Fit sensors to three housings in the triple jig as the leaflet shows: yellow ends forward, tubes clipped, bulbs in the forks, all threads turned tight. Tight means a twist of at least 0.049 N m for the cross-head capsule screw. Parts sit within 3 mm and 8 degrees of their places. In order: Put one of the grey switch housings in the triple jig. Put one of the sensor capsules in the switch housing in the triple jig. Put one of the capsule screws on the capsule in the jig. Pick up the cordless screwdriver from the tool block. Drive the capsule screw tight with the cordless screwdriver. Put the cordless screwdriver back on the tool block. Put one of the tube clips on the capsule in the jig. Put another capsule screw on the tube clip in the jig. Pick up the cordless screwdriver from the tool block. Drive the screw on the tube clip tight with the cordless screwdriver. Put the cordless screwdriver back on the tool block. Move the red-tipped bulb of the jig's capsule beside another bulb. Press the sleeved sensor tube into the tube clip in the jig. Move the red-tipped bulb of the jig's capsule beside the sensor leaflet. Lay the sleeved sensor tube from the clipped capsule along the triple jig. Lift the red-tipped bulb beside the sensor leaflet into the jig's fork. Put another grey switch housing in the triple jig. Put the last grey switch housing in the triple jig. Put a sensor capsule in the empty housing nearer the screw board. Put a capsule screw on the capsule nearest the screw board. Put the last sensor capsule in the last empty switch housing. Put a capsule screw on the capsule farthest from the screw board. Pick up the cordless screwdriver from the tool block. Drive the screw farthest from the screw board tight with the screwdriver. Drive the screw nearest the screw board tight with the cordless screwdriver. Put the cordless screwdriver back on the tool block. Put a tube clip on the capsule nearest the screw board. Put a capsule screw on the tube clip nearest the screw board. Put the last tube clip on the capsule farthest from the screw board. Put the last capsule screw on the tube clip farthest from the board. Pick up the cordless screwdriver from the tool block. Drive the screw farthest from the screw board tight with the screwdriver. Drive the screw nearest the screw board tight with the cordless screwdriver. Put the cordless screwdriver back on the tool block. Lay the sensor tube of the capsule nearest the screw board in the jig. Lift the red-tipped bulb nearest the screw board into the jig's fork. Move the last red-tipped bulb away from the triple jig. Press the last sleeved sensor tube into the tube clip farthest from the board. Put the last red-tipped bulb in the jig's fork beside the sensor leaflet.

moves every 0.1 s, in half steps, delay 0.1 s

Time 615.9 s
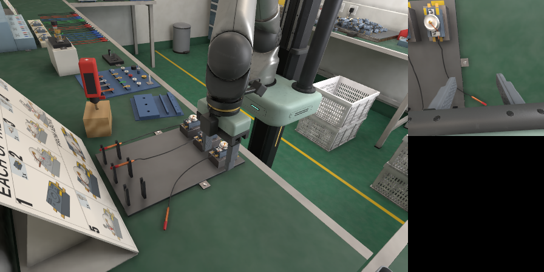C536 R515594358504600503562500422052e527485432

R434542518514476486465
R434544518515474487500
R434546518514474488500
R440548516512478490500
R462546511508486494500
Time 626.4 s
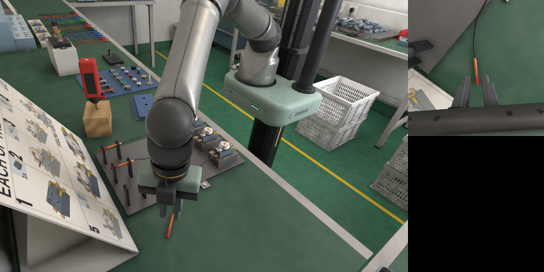C536 R492615334500600500599500488018e511518414

R500544500
R500524500
hold
R500500500
R500500500500500500496
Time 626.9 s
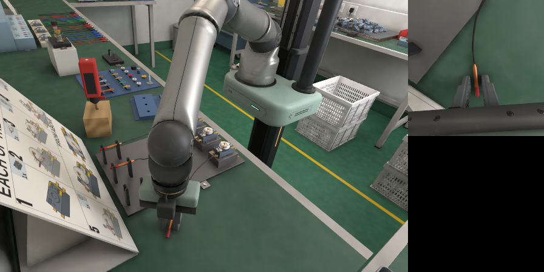C536 R492624334500600500599500488018e510523412

hold
R500500500500500500496
hold
R500500500500500500497
hold
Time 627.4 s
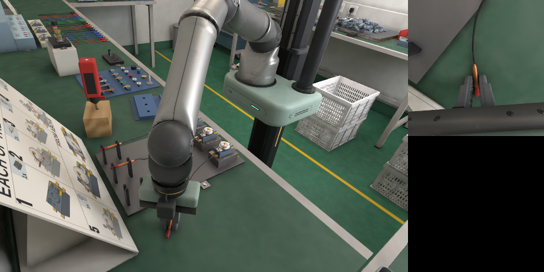C536 R492624334500600500599500488006e510523411

R500500500500500500497
hold
hold
hold
R500478500
R500452500503500500509
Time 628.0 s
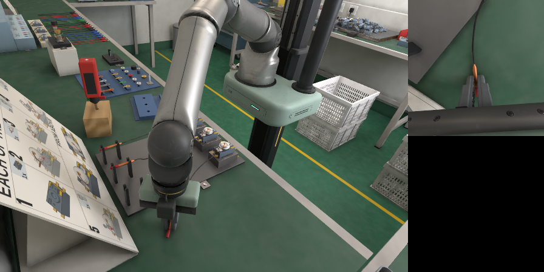C536 R492623334500600500599500488005e510523411

R500434500506500501500
R500432500507500499500e505480509
R500444500
R498464501
R497476503500504500500
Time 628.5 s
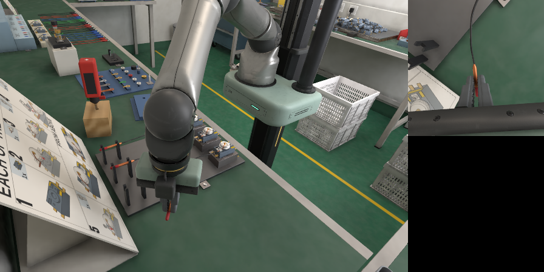C536 R492608334500600504599501488006e511517414

R491482508500512500500
R482494513500522500500
R476500518500530500500
R471502522500532500500
R470500523500534500500
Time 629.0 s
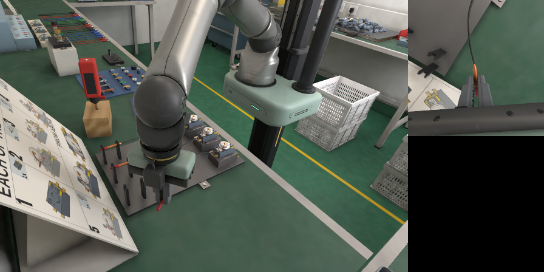C536 R487605337500600504595501470006e511514416

R468502521500536500500
R470502520500534500500
R474502519500530500500
R476500518500528500500
R480502517500524500500
